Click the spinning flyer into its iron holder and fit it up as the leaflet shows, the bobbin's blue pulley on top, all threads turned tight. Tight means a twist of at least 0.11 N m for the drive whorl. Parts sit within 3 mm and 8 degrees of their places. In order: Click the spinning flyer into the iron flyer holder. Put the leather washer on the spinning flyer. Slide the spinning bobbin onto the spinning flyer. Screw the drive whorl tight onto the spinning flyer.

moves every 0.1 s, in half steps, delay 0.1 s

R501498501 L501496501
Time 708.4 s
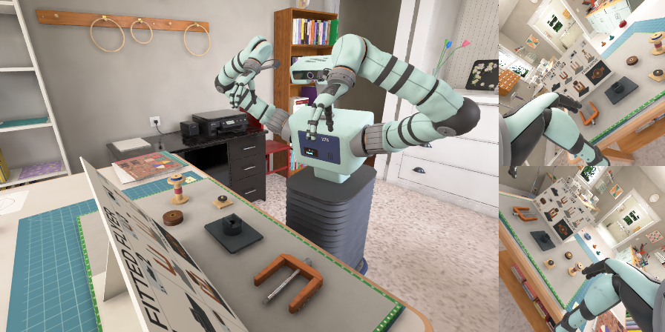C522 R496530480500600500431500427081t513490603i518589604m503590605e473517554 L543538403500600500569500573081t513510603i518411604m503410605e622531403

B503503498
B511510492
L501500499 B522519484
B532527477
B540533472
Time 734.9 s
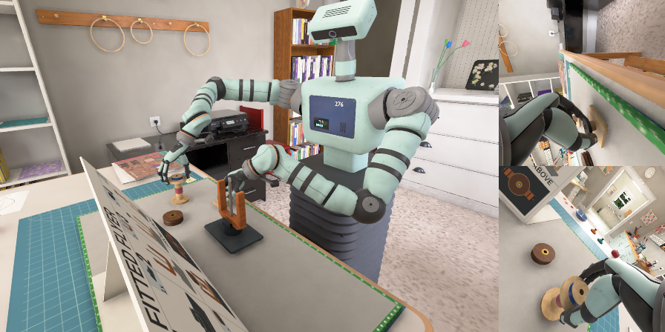C522 R440582436500600500419500441055t513503604i518571606m503571605e467520523 L477596430443571459559500419014t513479604i513442605m505463560e575587396

Rt501514500i500493499m500495499 Lt501485496i502515496m500500497
Rt501515499i500492499 L503496500
R503486500t501516499i500490499m500493499 L503486500m500500497
R503476500m500493499 L503476500
R504468501i500490499 L504468498
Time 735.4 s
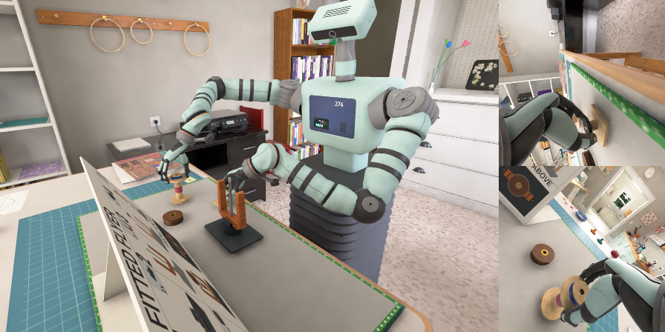C522 R440579436500600500419500441052t513506605i518570605m503570605e467519523 L477594430443571459559500419014t513479604i514442605m505463556e575586396

R506464500 L504464498m500500498
R507458495 L505458494
R509454492 L504454490
R509456492 L504458490t502485496m500499498
R508464494 L505466491
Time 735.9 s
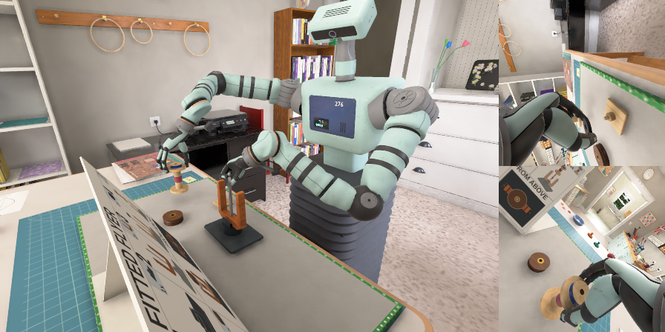C522 R442569435500600500419500441052t513506605i518570605m503570605e468514523 L478583428443571459559500419014t513479604i514442605m505463554e571582393

R505478497 L504478496
hold
R503496500 L503496500
hold
hold
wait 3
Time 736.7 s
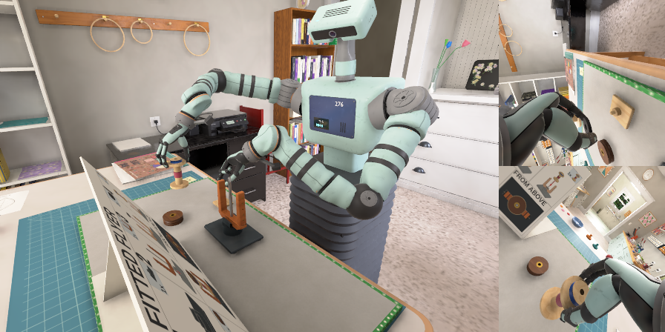C522 R442567434500600500419500441052t513506605i518570605m503570605e468512522 L478581427443571459559500419014t513479604i514442605m505462552e571581392

hold
R514484494 L508480488
R526470486 L513460474
R537458479 L517442459500500503500e500478473
R547452475 L520430451e502472467
R552446471503498500500e508478470 L522426448e502464462
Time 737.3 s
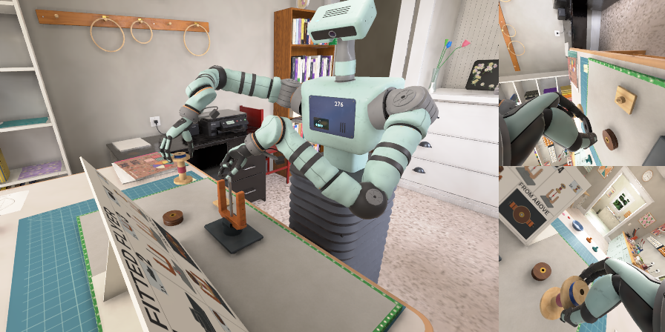C522 R449559430500600500419500441052t513506605i518570605m503570605e469508519 L481570419442570459559501419014t513479604i514442605m505462552e571576386

R551444470 L522430445
R549446472 L522442436500500503500
R549444472 L525456426
R549446472501500501500t499516499i499490500m501493499 L527472422501500501500
R547450475 L524486422501500501500e538500472
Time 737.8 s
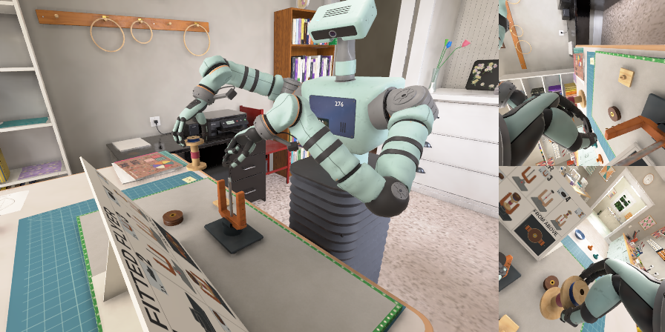C522 R462545422499600501420500441052t513506605i518570605m503570605e473499511 L487556401441570459559503419014t513479604i514442605m505462552e578568375

R537460482 L510502437
R526472489501500499500 L496510459499498501500
R511484497 L495508482
hold
R500496503
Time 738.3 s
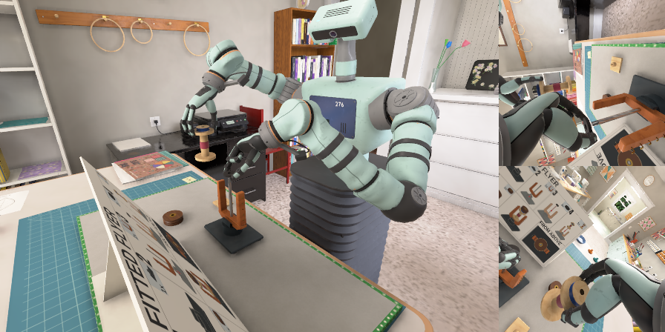C522 R468539419500600502419501441052t512506605i518570606m504570605e475496507 L488558390440569459559503419014t513479604i514442605m505462552e582570373

Rt502516499
hold
hold
L500496503
hold
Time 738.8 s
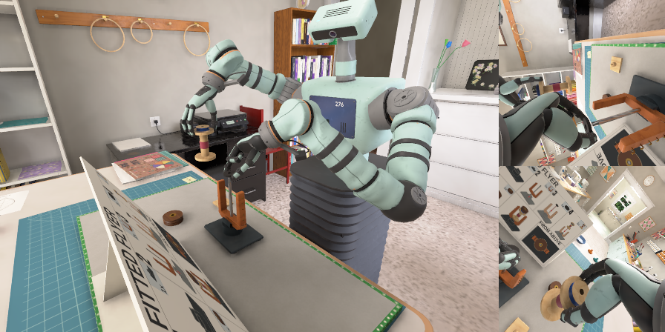C522 R468539419500600502419501441052t513505605i518570606m504570605e475496507 L488558390440569459559503419014t513479604i514442605m505462552e582570373

L502496504
hold
hold
hold
L500502500503500500500
L500508500
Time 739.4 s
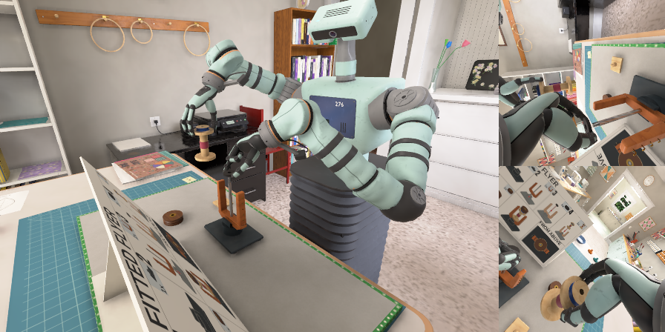C522 R468539419500600502419501441052t513505605i518570606m504570605e475496507 L488558391441569460559504419014t513479604i514442605m505462552e582570373

L501512501
L501516501
L501528501
L501542501
L501556501
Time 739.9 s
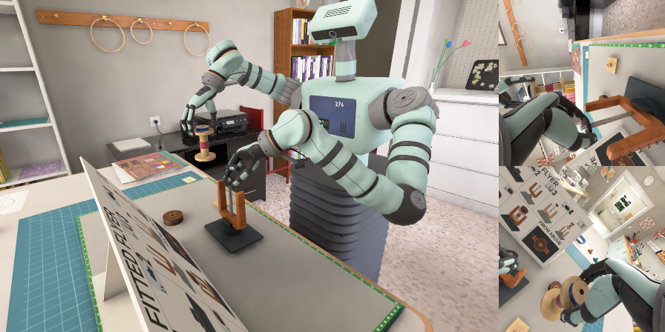C522 R468539419500600502419501441052t513505605i518570606m504570605e475496507 L487566390441570460559504419014t513479604i514442605m505462552e584575375

L503566503
L503570503e523542528
L501566501e522540530
L501550501
L503532503
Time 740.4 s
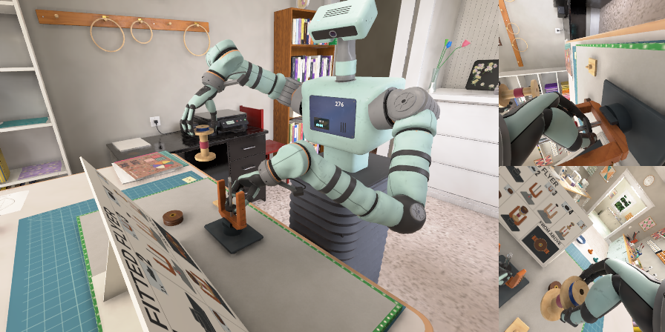C522 R468539419500600502419501441052t513505605i518570606m504570605e475496507 L487584390441570460559504419014t513479604i514442605m505462552e590584381

L503514503
L501502501
Lt505485496i501514496
hold
L500500500t504489497i501511497
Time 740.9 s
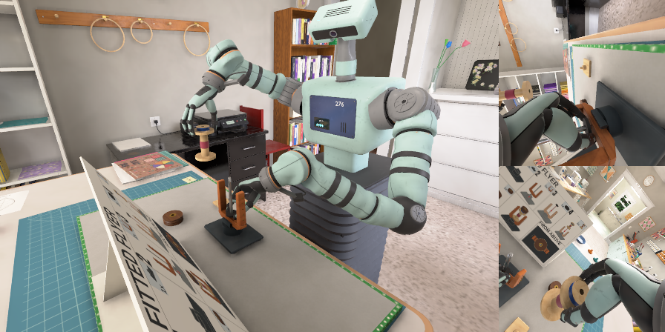C522 R468539419500600502419501441052t513505605i518570606m504570605e475496507 L488586391440569460559504420014t512479604i513442605m505462552e591585382

R504498498 L500502500t501496499i501504499
R505496497 Lt500501500i501500500
R504496496 L501500501t500501500i500499500
R505498494 L506494505t500502500i500498500
R507498493 L518482513t501502500i501497500
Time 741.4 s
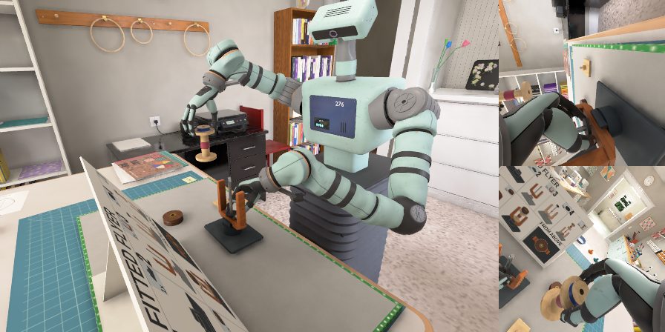C522 R469539418500600502419501441052t513505605i518570606m504570605e476496505 L488586391441570460559504420017t511481604i513440605m505462552e591585382

R508496491 L530468521503500500500t501504500i501496500
R509494492 L538460520508498499500t501504500i500497500m500501502
R509496492 L541458517515494498500m500501506
R509498490 L534470506525490496500t501502500i499499500m500501507
R511498488 L525482493531488495500m500501506e510502498
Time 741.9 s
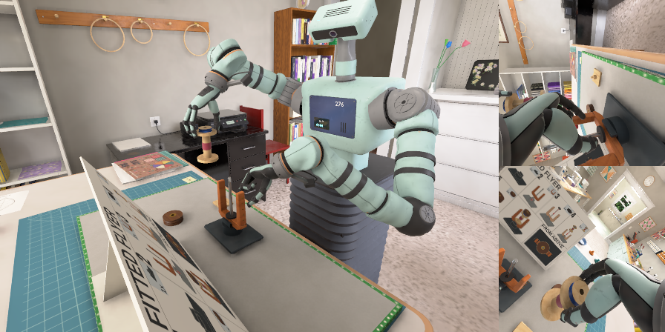C522 R471539415500600502419501441052t513505605i518570606m504570605e477495502 L497578395443575466563512423022t512485604i513437605m505464557e595584379

R510498485 L518490486532488494500m500500504
R510498485 L515494484532488494500m500500503
R512498487 L515496484532486494500
R512496487 L515496486534486495500
R512496487 L515496486534488495500
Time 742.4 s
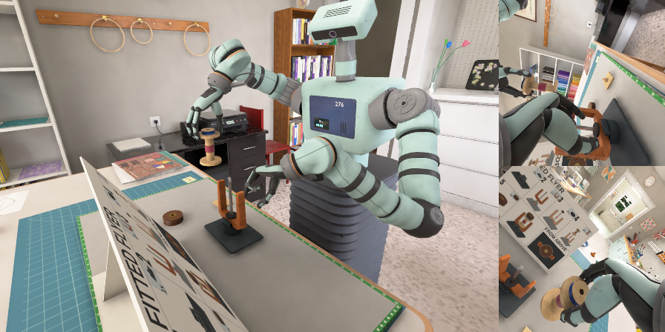C522 R473539410500600503419501441052t513505605i518570606m504570605e479495498 L501577391451586485573531439023t512485604i513436605m505464562e599585379

R512496487 L516496485532488494500
R512496487 L515494484532486494500
R512498487 L513496485532486494500
R510498485 L515496486532488494500e512508508
R510498485 L515496486532488497500e512508508
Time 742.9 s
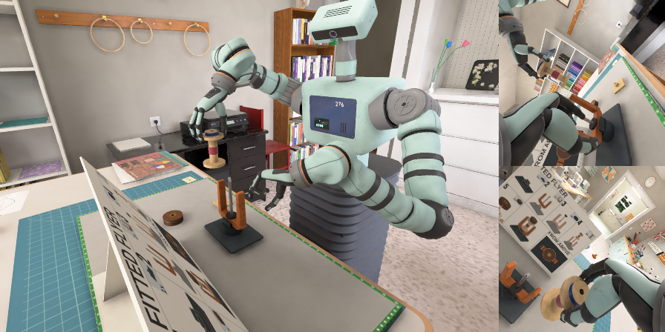C522 R476539406500600503419501441052t513505605i518570606m504570605e481495493 L506577387456590507581543460023t512485604i513436605m505464562e604586379

R512496487499500501500 L512498487532486497500e513506503
R512498487 L510498485532486494500e510504501
R512498487 L509496487532488494500e506504502
R511496488 L506498487532488494500
R511496488 L503498487532488494500
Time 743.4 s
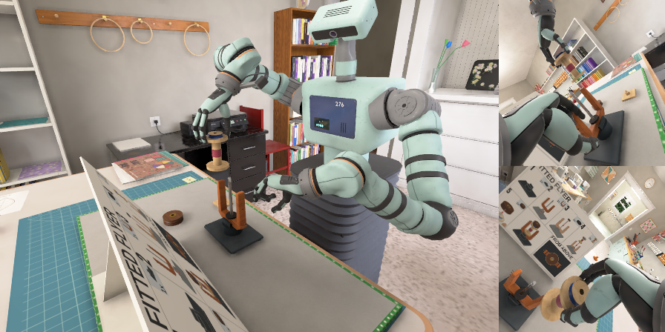C522 R479539401499600502419501441052t513505605i518570606m504570605e483495488 L508577384458586530587547485023t512485604i513436605m505464562e607587379

R509498487 L502496489531486495500
R512498487 L501498490531486495500
R512496487 L499498492532488494500
R511496488 L498500490532488494500
R511498488 L495500490531486495500
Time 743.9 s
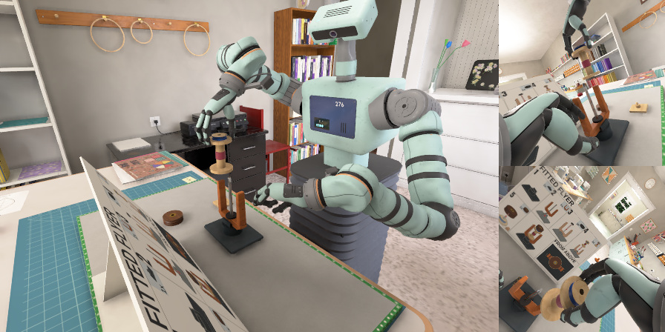C522 R482539397499600502419501441052t513505605i518570606m504570605e486495484 L508577380458575551590543511023t512485604i513436605m505464562e609588380

R509498487 L492498491531486495500
R511498488 L491498492532486494500
R509496490 L490498494534486495500
R508496491 L488500495532488497500
R507496493 L487500494531488495500e487508512
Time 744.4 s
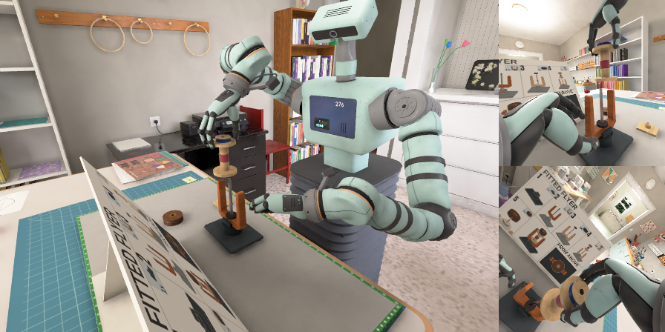C522 R485539392499600502419501441052t513505605i518570606m504570605e489496480 L505577378453558566588532534023t512485604i513436605m505464562e608590382

R508498494 L487498494532486494500e487508512
R507498495 L487498494532486494500
R505496494 L487500497532486494500
R504496496 L486500495532486494500
R505498497 L487500494531488495500
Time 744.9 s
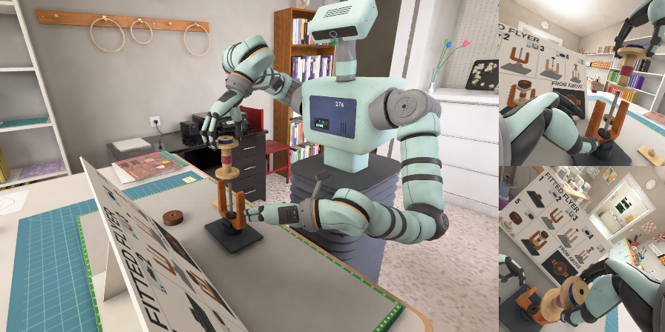C522 R486539390499600502419501441052t513505605i518570606m504570605e491496477 L501577376447539576584513552023t512485604i513436605m505464562e606591384

R504498498 L487498497528488496500
R503496500 L489498498525488496500
L494498500515494498500
hold
hold
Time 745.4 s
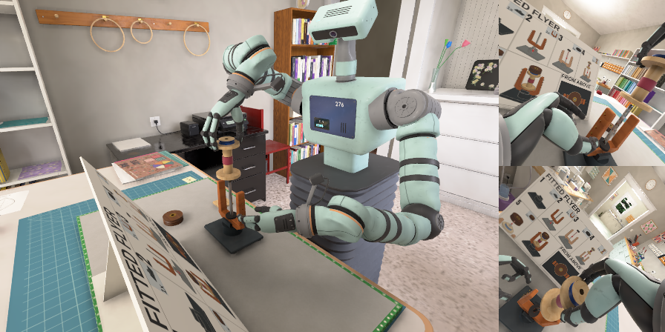C522 R487539389499600502419501441052t513505605i518570606m504570605e491496476 L499577375443526578580500559023t512485604i513436605m505464562e605592386

hold
hold
R499498507
hold
R500496506
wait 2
R502502504499500499500
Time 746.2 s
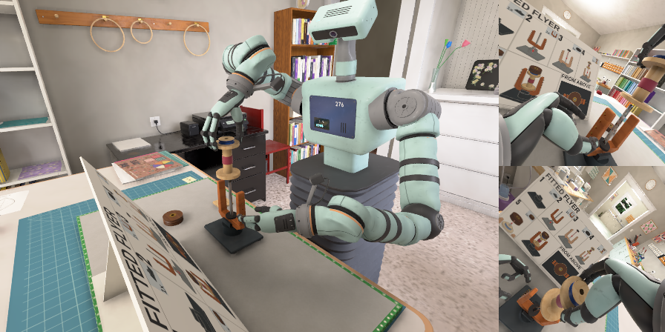C522 R487539390499600502419501441052t513505605i518570606m504570605e491496477 L499577375443526578580500559023t512485604i513436605m505464562e605592386

R502508504494500498500
R502512504
R502516504499498499500
R502528504
R502544504
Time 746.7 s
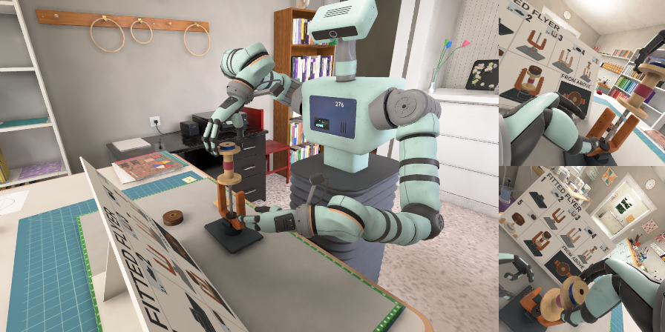C522 R487545390501600500420500440052t513505605i518570606m504570605e489499478 L499577375443526578580500559023t512485604i513436605m505464562e605592386

R500556503e488542495
R500562503
R500566503
R502562504
R502546504
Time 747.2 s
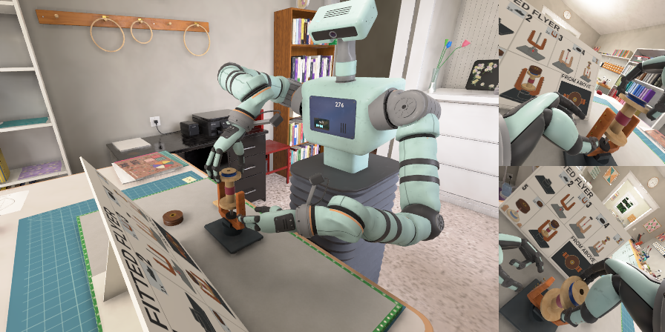C522 R487562390501600500420501440052t513505605i518570606m504570605e486509476 L499577375443526578580500559023t512485604i513436605m505464562e605592385

R502528504
R502512504
hold
R500498503
hold
Rt501512499i500493499m499495499
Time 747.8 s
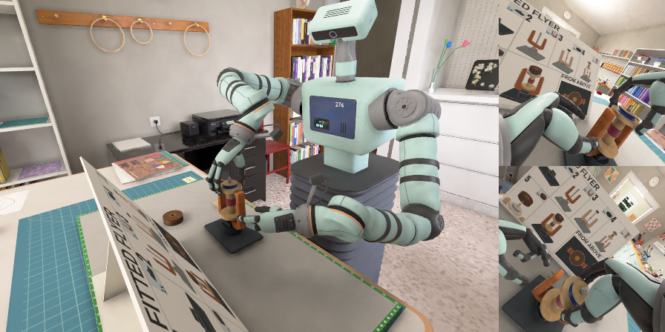C522 R487567390501600500420500440052t513505605i518570606m504570605e485512476 L499577375443526578580500559023t512485604i513436605m505464562e605592385

R500494503t500504500i500498500m500498500 L498498506
R499488504t500499500i500501500m500501500 L496498507
R493472507t500499500i500502500m501502500 L496498510
R481458512t500499500i500502500m500502500 L496498510
R449466524t500498500i500502500m500503500 L496498510
R421486537t500495500i500506500m500507500 L495498512
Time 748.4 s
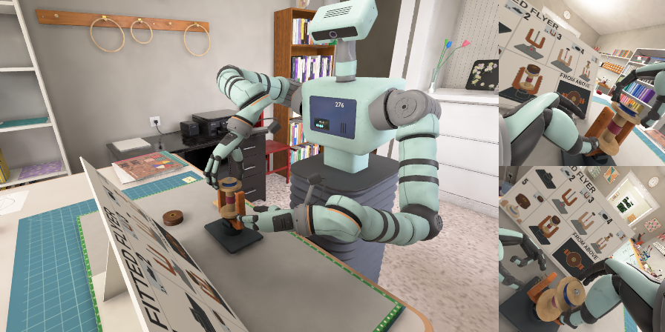C522 R483561391501600500420500440056t513503604i518572606m504572605e483508480 L498577376443526578580500559023t512485604i513436605m505464562e604593386

R409500542t500490500i500512500m500512500 L495500512500498500500
R409510542501502501500t500492500 L495500509
R417530539e474538533 L496498510
R427548534499500501500e475548528 L498498509
R439566529 L498500509
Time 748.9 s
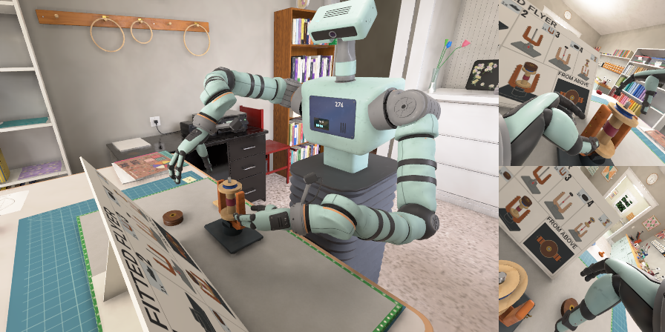C522 R459565401501600500420501441078t513493604i518584606m504584605e475515491 L496578378442526577580500560023t512485604i513436605m505464562e603593388

R449578524 L498500509
R454582521 L496498507
R460580521 L495498509
R468566517 L496498510
R477546514 L498498509
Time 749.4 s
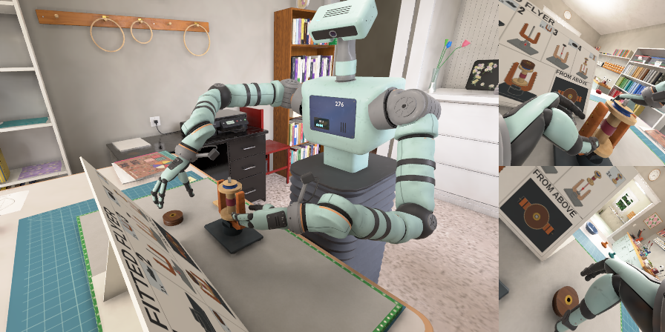C522 R446587407501600500420501440078t513493604i518584606m504584605e472528494 L495579380442526577580500560023t512485604i513436605m505464562e602594389

R489522509
R499504504
R501498501
hold
R501498501t500503500i500498500m500497500
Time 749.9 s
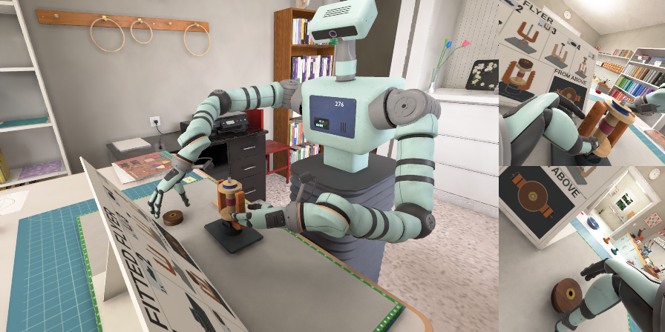C522 R443592408500600500420500440078t513493604i518584606m504584605e472531494 L494579380442526577580500560023t512485604i513436605m505464562e602594389

R503508500t500505500i500496500m500495500
R503520497
R501520499t500504500i500497500m500495500
R503516500t500504500i500496500
R503510503t500502500i500499500m499500500
